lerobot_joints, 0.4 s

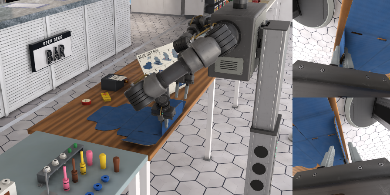R joints 71 39 -104 126 -56 -24 76, 354 -148 121, 0 33 -94, -100 0 0, 39. L joints 52 27 -90 110 -60 -35 67, 364 73 46, 5 -32 -94, 100 1 5, 9. Torso joints 848. Base. Camera -248 1702 924, 37 -85 -39, -92 -40 -1
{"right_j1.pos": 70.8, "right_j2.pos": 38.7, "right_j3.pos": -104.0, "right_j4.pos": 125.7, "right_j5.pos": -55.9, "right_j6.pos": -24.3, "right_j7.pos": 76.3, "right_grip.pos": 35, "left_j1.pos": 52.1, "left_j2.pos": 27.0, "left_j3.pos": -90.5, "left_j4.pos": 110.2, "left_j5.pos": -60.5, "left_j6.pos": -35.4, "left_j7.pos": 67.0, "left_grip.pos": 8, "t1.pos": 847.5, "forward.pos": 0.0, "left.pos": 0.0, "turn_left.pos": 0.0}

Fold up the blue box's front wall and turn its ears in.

{"right_j1.pos": 59.3, "right_j2.pos": 44.2, "right_j3.pos": -106.9, "right_j4.pos": 123.2, "right_j5.pos": -46.0, "right_j6.pos": -31.4, "right_j7.pos": 61.6, "right_grip.pos": 35, "left_j1.pos": 52.0, "left_j2.pos": 27.2, "left_j3.pos": -90.4, "left_j4.pos": 110.0, "left_j5.pos": -60.2, "left_j6.pos": -35.2, "left_j7.pos": 66.6, "left_grip.pos": 4, "t1.pos": 847.6, "forward.pos": 0.0, "left.pos": 0.0, "turn_left.pos": 0.0}
